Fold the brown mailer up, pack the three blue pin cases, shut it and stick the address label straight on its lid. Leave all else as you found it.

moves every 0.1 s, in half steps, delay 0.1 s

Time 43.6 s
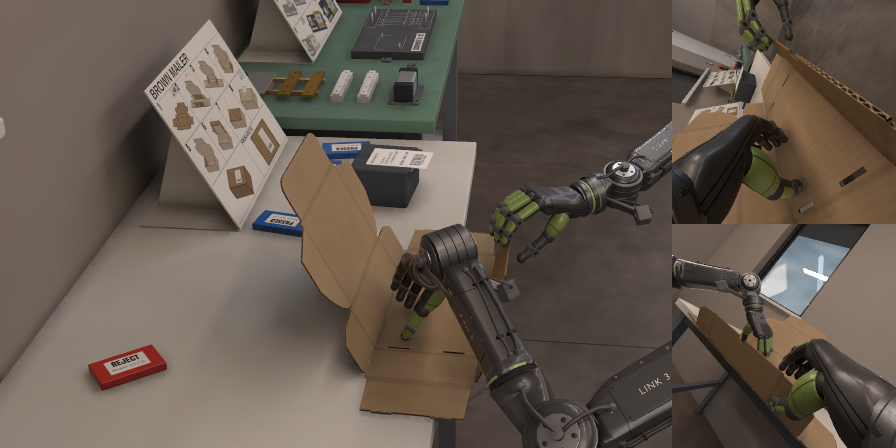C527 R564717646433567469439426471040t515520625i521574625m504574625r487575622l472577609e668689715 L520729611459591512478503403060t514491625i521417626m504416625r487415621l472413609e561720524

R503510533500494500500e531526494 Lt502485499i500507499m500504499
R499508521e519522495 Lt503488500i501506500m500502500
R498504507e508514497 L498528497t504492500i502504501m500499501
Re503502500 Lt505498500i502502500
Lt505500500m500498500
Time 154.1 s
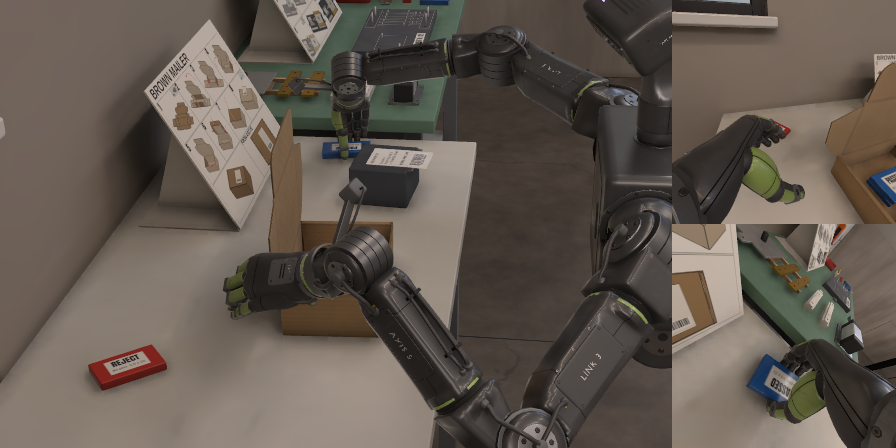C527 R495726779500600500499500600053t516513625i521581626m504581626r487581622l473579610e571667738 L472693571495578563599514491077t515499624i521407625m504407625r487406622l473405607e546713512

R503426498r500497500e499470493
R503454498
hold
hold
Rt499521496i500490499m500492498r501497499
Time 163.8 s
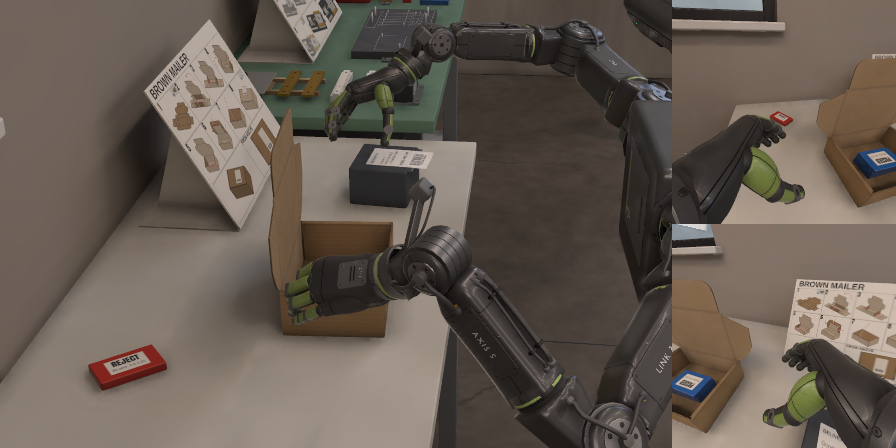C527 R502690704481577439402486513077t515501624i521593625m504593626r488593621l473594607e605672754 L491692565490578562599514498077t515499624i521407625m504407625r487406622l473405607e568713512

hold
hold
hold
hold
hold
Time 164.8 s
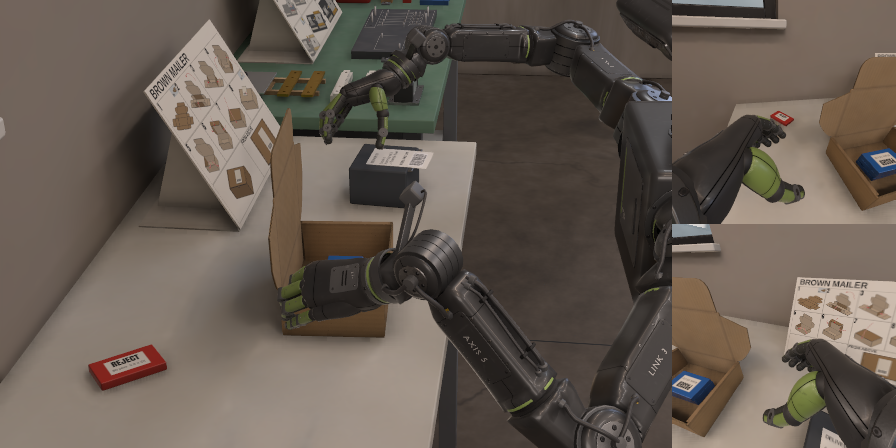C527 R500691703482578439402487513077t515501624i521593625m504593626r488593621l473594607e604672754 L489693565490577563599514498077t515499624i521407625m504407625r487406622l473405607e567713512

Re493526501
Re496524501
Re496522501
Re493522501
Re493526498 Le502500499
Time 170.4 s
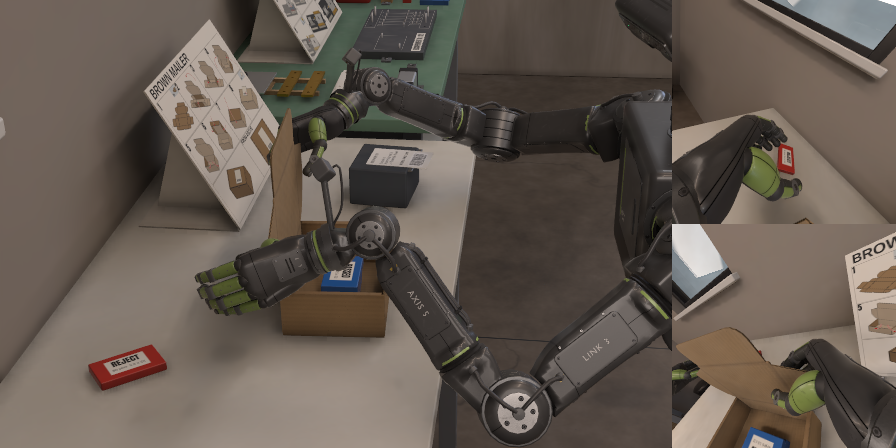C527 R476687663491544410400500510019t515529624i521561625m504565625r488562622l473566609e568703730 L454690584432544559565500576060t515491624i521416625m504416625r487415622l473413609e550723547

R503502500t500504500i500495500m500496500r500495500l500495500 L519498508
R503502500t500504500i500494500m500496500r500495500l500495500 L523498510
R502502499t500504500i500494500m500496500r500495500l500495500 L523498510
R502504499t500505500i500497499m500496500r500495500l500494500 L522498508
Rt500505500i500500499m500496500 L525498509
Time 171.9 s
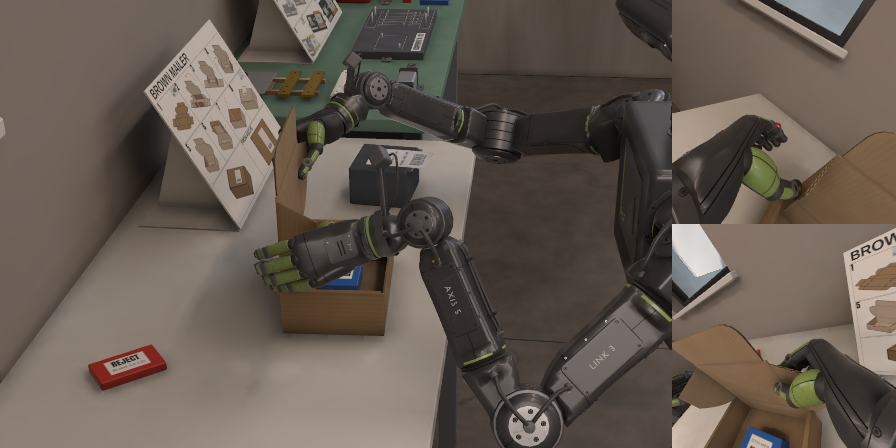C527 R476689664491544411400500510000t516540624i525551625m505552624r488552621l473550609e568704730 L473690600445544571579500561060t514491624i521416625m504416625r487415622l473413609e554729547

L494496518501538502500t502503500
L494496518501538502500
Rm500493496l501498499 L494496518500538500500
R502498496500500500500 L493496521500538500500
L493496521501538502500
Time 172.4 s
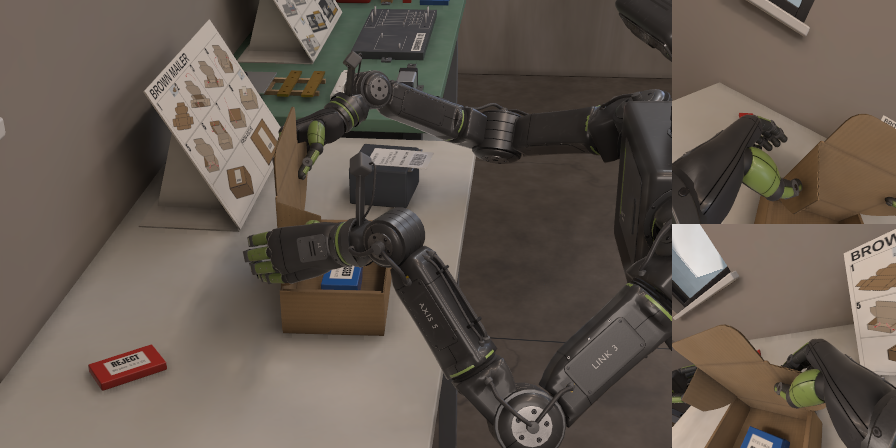C527 R477689664491544411400500510000t515540624i521552625m505553624r488552622l473551609e568704730 L472690606474544586596500529060t515491624i521416625m504416625r487415622l473413609e553725542

L493496523501538502500
L495496527503538500500
L496496531502538499500
L497496538500536500500t501501500
L498496542500534503500t501500500
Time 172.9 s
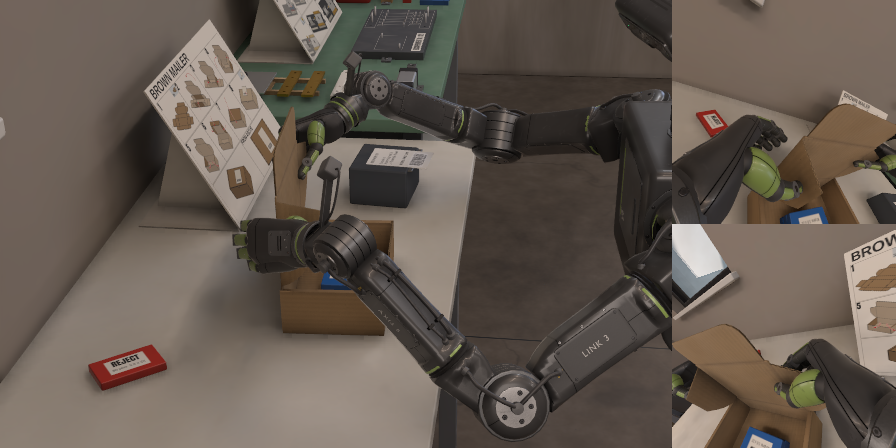C527 R476689664491544411400499510000t515540624i521552625m504553624r488552622l473551609e568704730 L471690613507544590600499493063t515494624i521416625m504416625r487415622l473413609e548719544

L501498527501520502500t501499500
L503498510500506500500t502498500
hold
Lt502498500
Lt501498500
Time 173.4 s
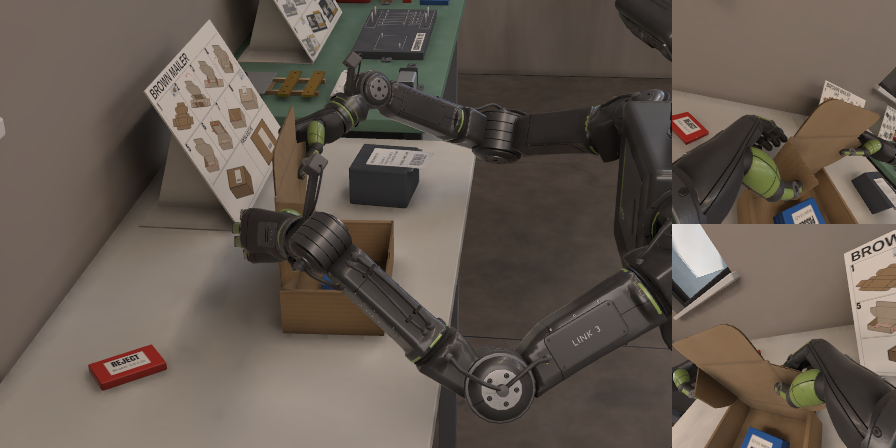C527 R476689664491544411400499510000t515540624i521552625m504553624r488552622l473550609e568704730 L471690618518544588598500480062t515493624i521416625m504416625r487415622l473413609e544715549

Lt501497500
Rt503520492i499489495m500496498r500497499l500499500 L502498499500502500500t500499500i500505500m500505500r500505500l500505500
Rt500503499i500498499m500499500r500499500l500499500 L503496500500506497500
Rt500498500i500502500m500502500r500502500l500502500 L504494502499508496500i500505500m500505500r500505500l500505500
Rt500497500i500504500m500504500r500504500l500503500 L504494502499508496500i500505500m500505500r500505500l499505500
R506498511501502502500t500493500i500508500m500508500r500506499l500509500 L506494501502510496500i500505500m500505500r500505500l500505500
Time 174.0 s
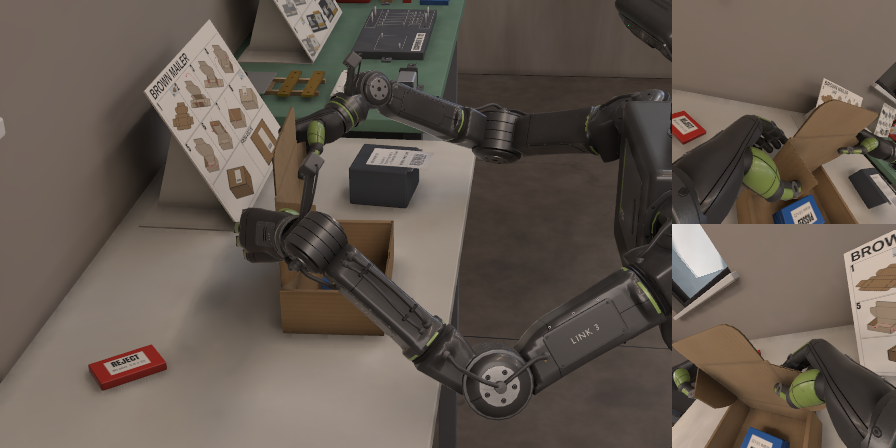C527 R476689664491544411400500510000t515538624i522554625m504554625r487553622l473551609e568704730 L472690618522544587597498476056t514492624i521421625m504421626r487420622l473419609e543714550

R513498548501508507500t500479500i500521500m500519501r500523500l500524500 L506494501502510496500i500505500m500505500r500506500l500505500
R515496580500518510500t500473500i499525501m500523501r500527500l499527501 L505494503500508497500i500505500m500505500r500506500l500505500
R510496587498526507500i499520500l500523500 Li500505500m500505500r500506500l500505500
R505496580498532504500m500512500r500510500 Li500504500m500505500r500506500l500505500
R503498574498534501500i500504500r500504500l501505499 Li500504500m500505500r500506500l500505500
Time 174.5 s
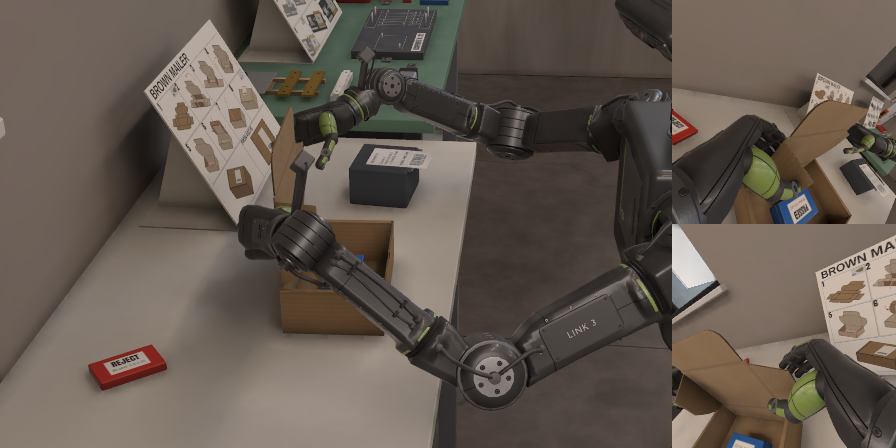C527 R478688678478543412403495522052t515512624i521580626m504578626r487581622l472581610e577706737 L473689619530542585595495469048t514492624i521429625m504429626r487430622l473427609e542711551

R498498562499534498500l500502499 Li500504500m500506500r500506500l500505500
R491498540499534498500 Li500504500m500506500r500506500l500505500
R486498521500534500500 Li500505500m500506499r500506500l500505500
R486498511498534501500 Li500505500m500501499r500506500l500505500
R485496507498534501500e486508488 Li500505500r500501499l500505500
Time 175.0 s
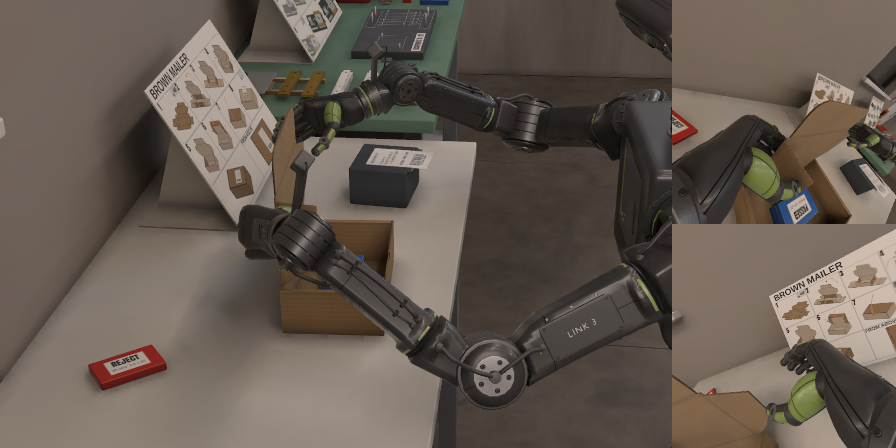C527 R476688692454542422413495549061t515509624i521584626m504584625r487585622l472587609e584705742 L473689619530542585595495469042t514493624i521435625m504436626r487438622l473434609e542711551

R485494507498534501500 Lt501490500i500501499m500501499r500502499l500504500
R485494504498534501500 Lt502476498i500507497m500505499r501503499
R485498504497534500500 L502502499t503464494i500514495m500508498r501504499
R486496498498534501500 L502508499t503466491i499518493m500510496r501507497
R486496488498534501500 L500510497499500498500t502478494r500507497
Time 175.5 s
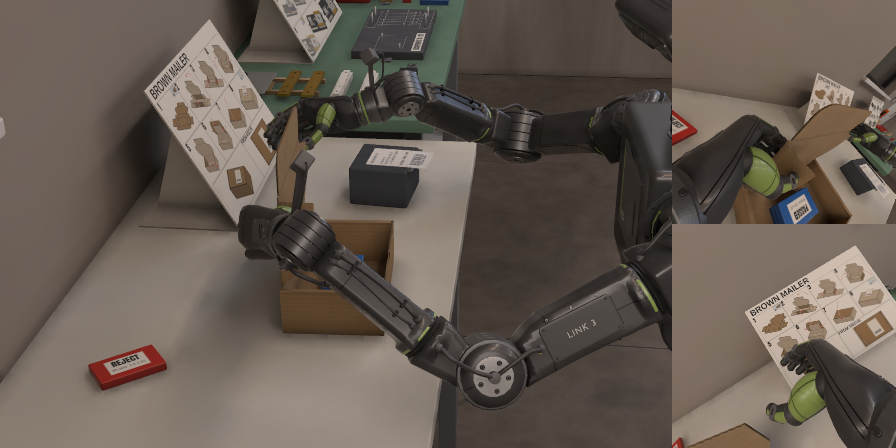C527 R471688695431541440433496574061t515509624i521584626m504585625r487585622l472587609e579709737 L473689619530542585595495469027t514481624i521440624m504440624r488441622l473440609e542712551

R495496478500528500500 L501508494t501483494i499519493m501513496r500502499l500508500
R516498472500516500500 Lt500484494m501512497r500499501
R535498470 Lt500481493i500519493m501513497r500499501l500508500
R543500474e509504505 Lt500478492i499519493m501513496r500501500l500505500
R543500477 Lt500476491i499519493m500514495
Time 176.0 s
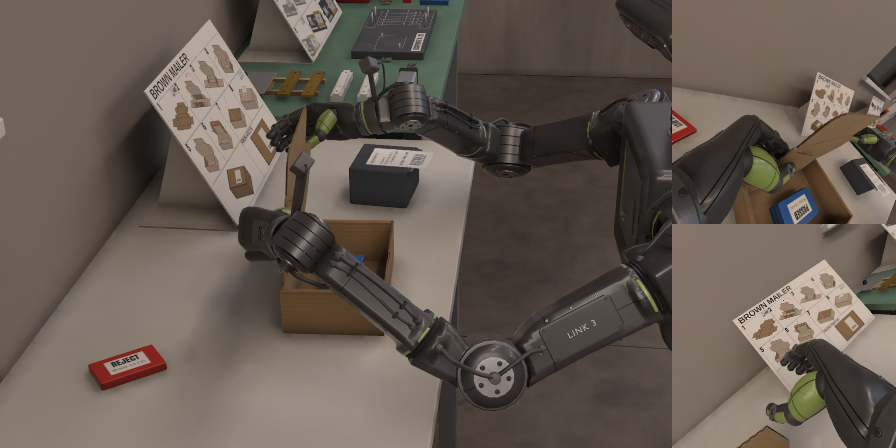C527 R470688692419540457452497588061t515509624i521584626m504585625r487585622l472587609e573712730 L473690619530542585595495469002t516467622i520450623m504449623r488446620l473448609e542712551

R542502469t501499500 Lt500474490i499519492m500514494
R539502462t502496500
R534500456t502494500 Lt500471488i498516491r500501500
R527500456500494500500t502494500
R517500456502482499500t502495500
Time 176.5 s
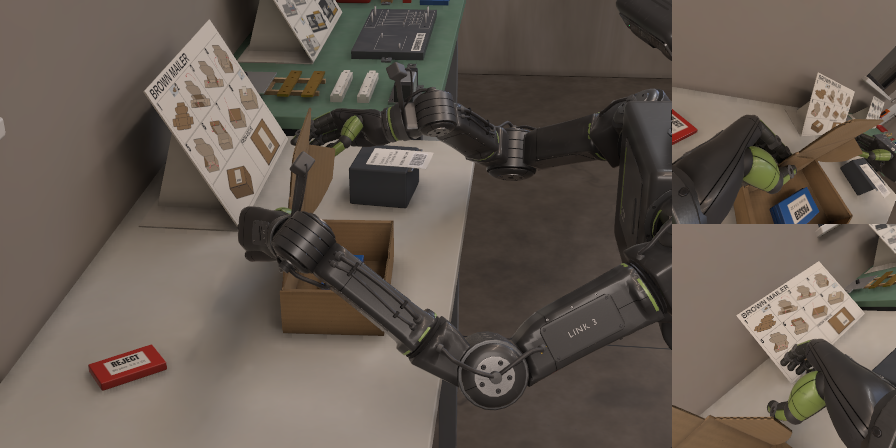C527 R481689685419539457452497588057t514512624i521584626m504585625r487585622l472587609e574714730 L473690619530542585595495469002t516470623i520454624m504452625r488447620l473451609e542712551

R506498459503472500500t501495500e507492512
R498496468503466500500
R493498475502464499500 Lt500471488i498515493r500501500
R491498479502462499500
R490498480502462499500t501493500
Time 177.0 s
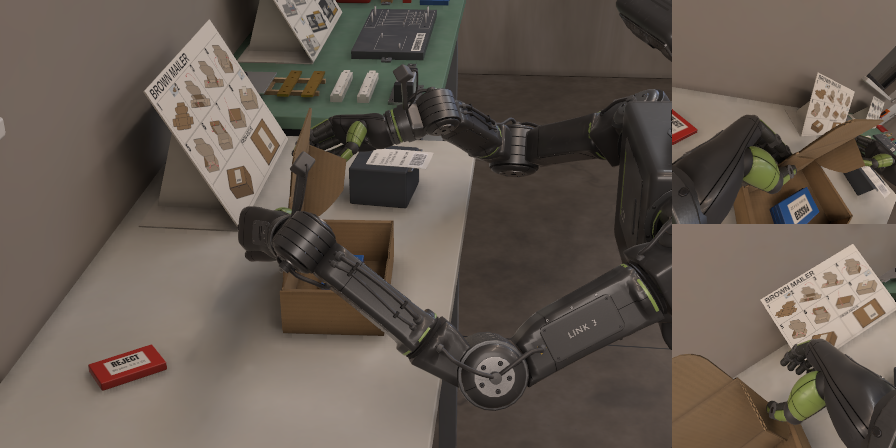C527 R484689675430541441434496575058t515511624i521584626m504585625r487585622l472587609e577713733 L473690619530542585595495469002t516470623i521454624m504452625r488448620l473451609e542712551

R488498481503462500500
R490498480503462500500
R488498481502462499500t501494500 Lt499470488i498514493m502513492r500501500
R488496481502464499500t501496500
R488496484501464502500
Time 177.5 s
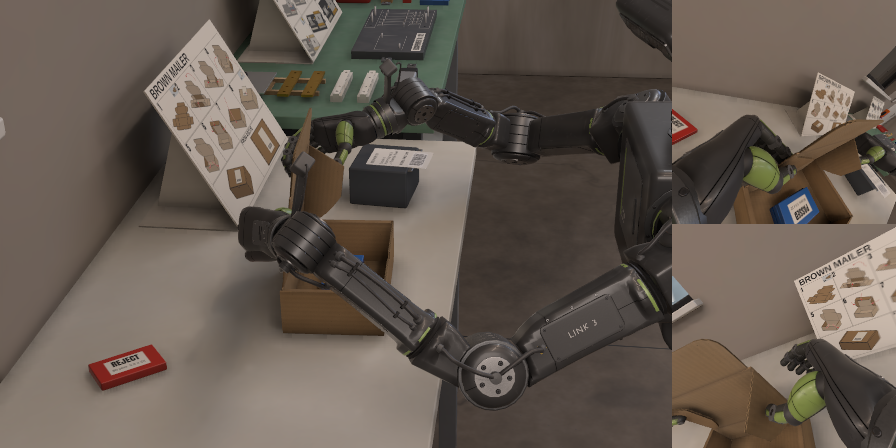C527 R481689670459543420410495544062t515507624i521584626m504585625r487585622l472587609e578708736 L473690619530542586595495469002t515470624i521455624m504452625r488449620l473451609e542712551

R489498483501464502500t501499500
R490498480502464503500t501500500
R497498480503470508500t501501500 L508508497498500504500
R512498486505484519500t501502500 L519504495501500517500
R527502492504496528500t501503500 L531504494502500529500
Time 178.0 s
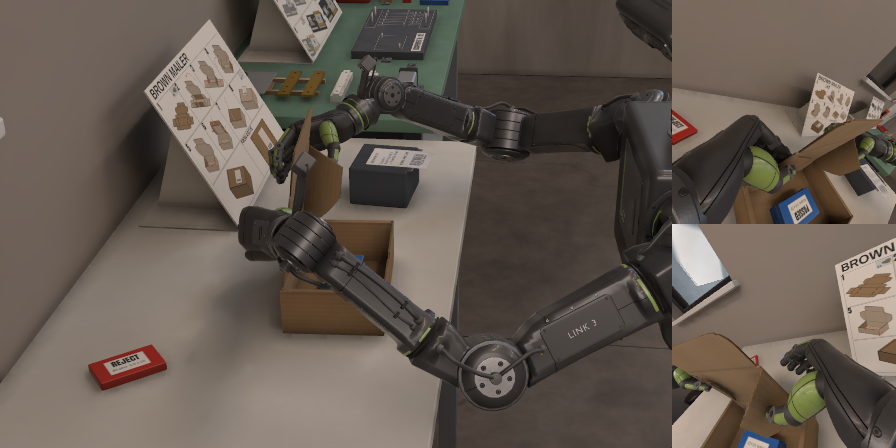C527 R479689665485543411401492512064t515505624i521584626m504585625r487585622l472587609e573706733 L473690619529543586595497469002t515470624i520454624m503452625r488450620l473451609e542712551

R531504494503500533500t501504501 L536504494502500532500t499471488m502514491r500501500
R531504494503500533500 L536504494502500534500
R529508495503500533500t501504500e536524513 L535508496502500534500
R528510493502500532500t501503500e534524511 L533512497503502533500
R526510495502500532500 L532516495503502533500
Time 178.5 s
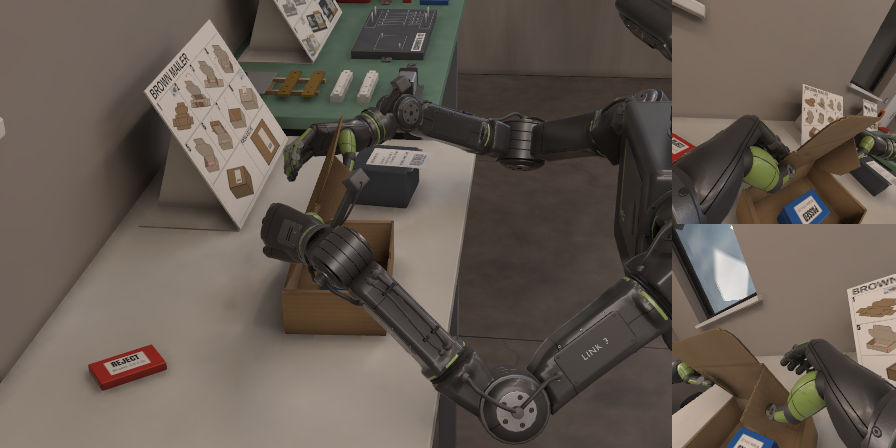C527 R486690664475541412407463509061t515508625i521584626m504585625r487585622l472587609e581712737 L480691618515547587592526470002t515470623i520453624m504453625r488450620l473451609e550723547

R526512495502500532500t501503500 L530518496503502533500
R526514495502500532500 L530520496503500533500e539540492
R521512494501500527500 L525520496502500529500t498472488r500501500
R509506495501500514500t501503500 L513514497500500516500
hold
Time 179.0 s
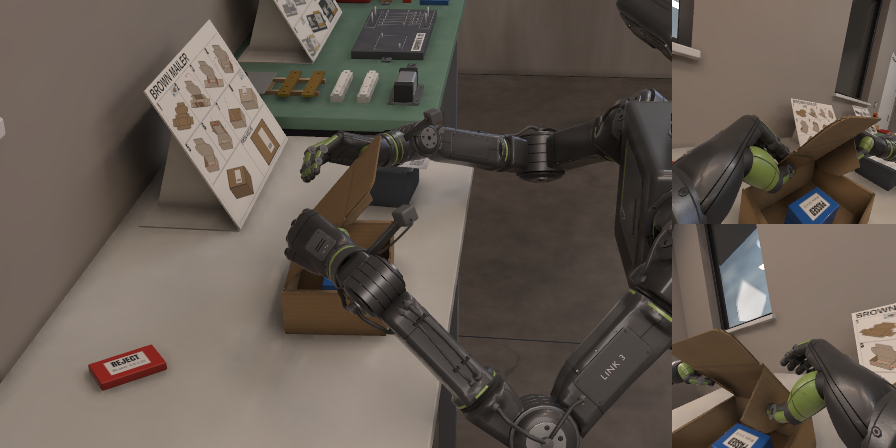C527 R492694663464535413422439508061t515509625i521584626m504585625r487585622l472587609e590720738 L487694617501547588580553471002t515469623i520453624m504452625r488451620l473451609e559734545

hold
hold
Rt501504500 L502506499500502500500m501515490r500501500e501496489
Le501482463
L500504500e501468440
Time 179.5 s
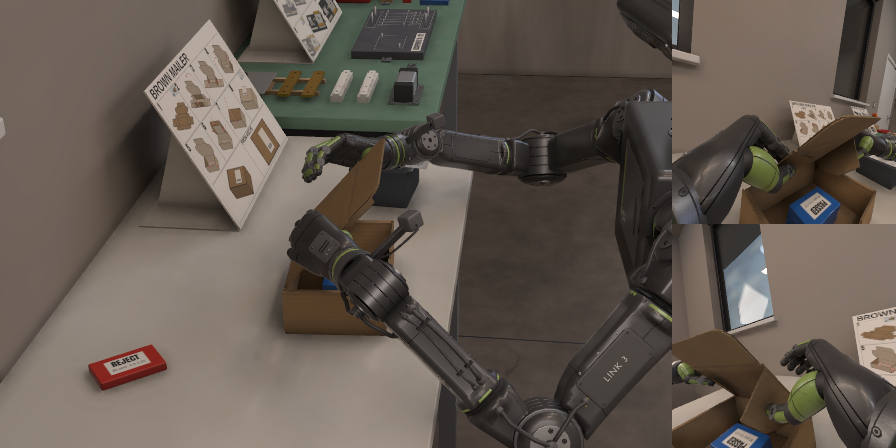C527 R492694663463534414422437508061t515509624i521584626m504585625r487585622l472587609e590721737 L488695617500546589578555471002t515469623i520453624m504453625r488451620l473451609e560734544

Le499458434
Le500456439
L503504500499500498500t497472488r500502499e501454443
R502498499 Le499450447
Le500450454
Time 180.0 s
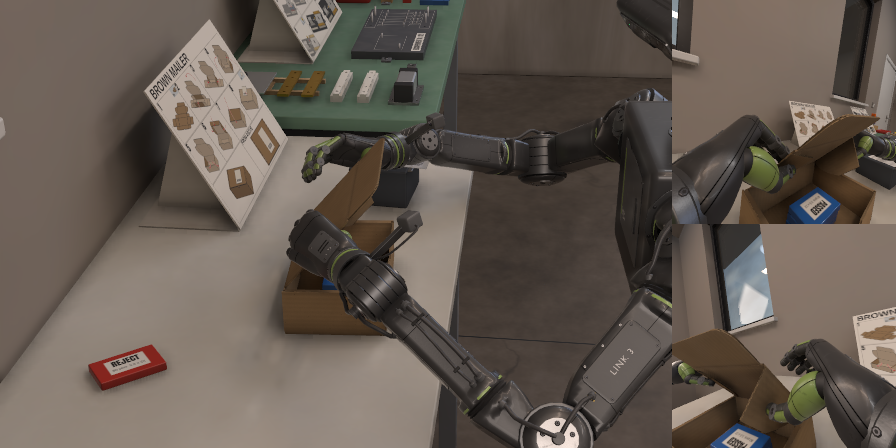C527 R492694663463534413422437508060t515509624i521584626m504585625r487585622l472587609e590720737 L487695617500546589578555471001t515469623i520453624m505453625r488452620l473451609e559723529

Le499450460
Le499462473
L500506500
hold
L503506500
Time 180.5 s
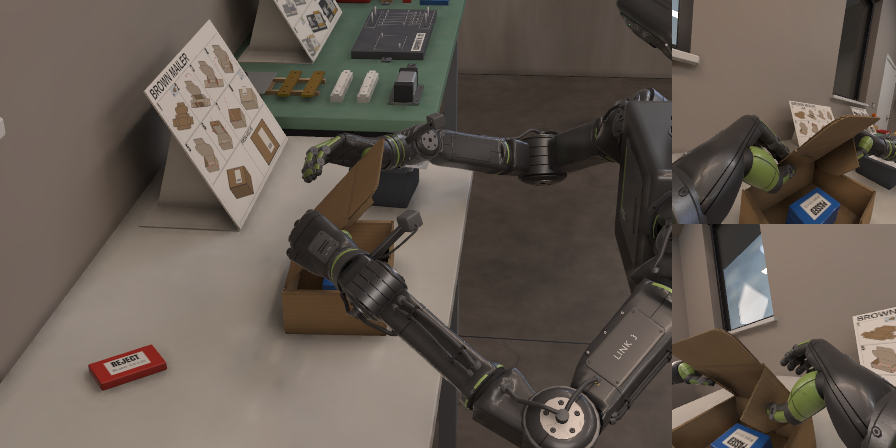C527 R492694663463534414422437508060t515509624i521584626m504585625r487585622l472587609e590720737 L487695617500546589578555471001t514470623i520453624m505453625r488452620l473451609e559713520

hold
R501498502t501500500i500504500m500503500r500504500l500503500
R503496533t501486500i500515500m500515500r500516500l500510497
R505492575t502478499i500520499m500521500r500521500l500514495
R508480581507500499500t502477496i500515498l500512495
R507466561514500499500t500489498l500507496
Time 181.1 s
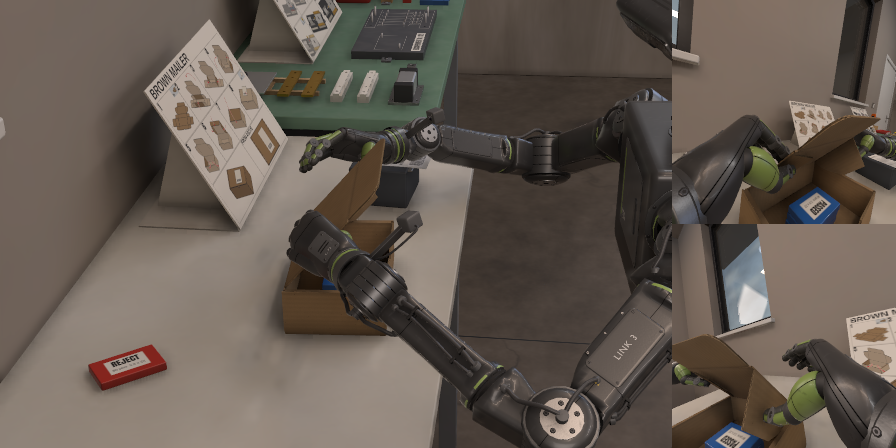C527 R493693671463534414422437508088t516496625i521600626m504599626r487600622l472597606e593721738 L488695617500546589578555471001t514470623i520454624m505453625r488452620l473451609e559713520

R506450523523502497500t499498500l500503498 Lt496472488i499514493m501515489
R504442486532502495500
R502436470536504494500t499502501
R501436469535504493500 Li498511494
R502436468533504494500
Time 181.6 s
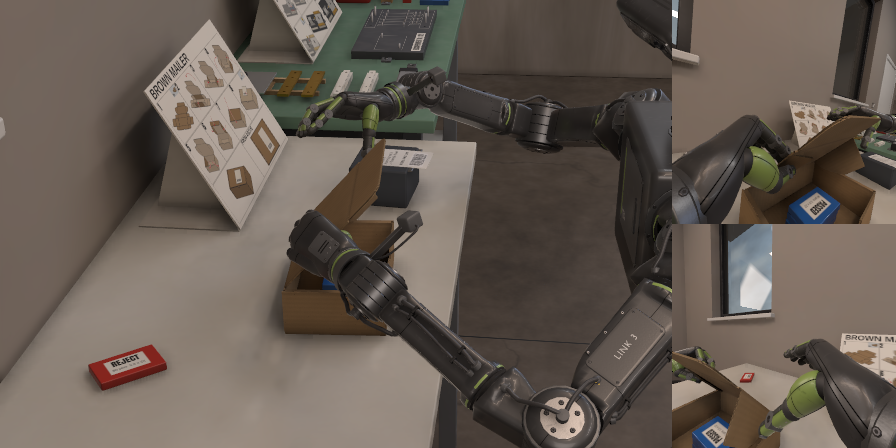C527 R494681676464555425420440494096t516487623i521603625m504606625r487607622l473601604e590705745 L488695617500546589578555471001t514470623i521454624m504453624r488453620l473451609e559713520

R501436466535504496500 Li497510495
R501442459535504496500 Lt496471488i496508496
R500452449536504494500 Li497510495
R497464431536504494500 Li500514494m502516490r501502499
R494474415535504496500 Lt497472489i501515493
